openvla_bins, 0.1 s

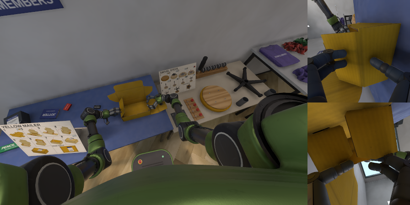R -62 13 943, -92 40 3, 29 71 -65, 29, tips 0 -18 126, 12 29 129, -12 26 131. L -266 76 900, 91 -14 38, -30 37 88, 44, tips 0 31 129, 12 -31 130, -12 -30 130. Base. Camera 903, 0 -49 -87

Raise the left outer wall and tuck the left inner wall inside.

128 128 128 128 128 128 75 128 128 128 128 128 128 128 128 128 129 129 131 124 115 132 78 128 125 127 128 130 128 128 130 127 128 128 128
